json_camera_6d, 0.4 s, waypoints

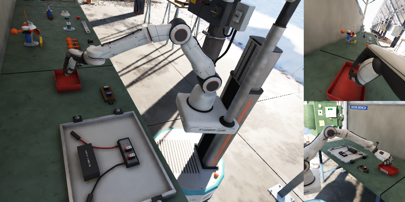R -495 -178 1128, -63 59 50, -36 -80 49, 11, tips 21 42 176, 23 84 178, 10 64 89, -15 61 79, -31 59 73. Camera 716, 15 -77 -62
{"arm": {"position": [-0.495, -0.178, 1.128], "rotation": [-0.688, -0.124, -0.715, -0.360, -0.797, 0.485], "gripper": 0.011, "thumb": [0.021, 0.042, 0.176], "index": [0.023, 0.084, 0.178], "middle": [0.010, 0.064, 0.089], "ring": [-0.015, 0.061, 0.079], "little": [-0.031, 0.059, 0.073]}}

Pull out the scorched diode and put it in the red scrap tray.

{"arm": {"position": [-0.491, -0.161, 1.143], "rotation": [-0.688, -0.124, -0.715, -0.361, -0.796, 0.485], "gripper": 0.000, "thumb": [0.028, 0.089, 0.156], "index": [0.032, 0.035, 0.152], "middle": [0.010, 0.064, 0.089], "ring": [-0.014, 0.061, 0.079], "little": [-0.030, 0.059, 0.073]}}
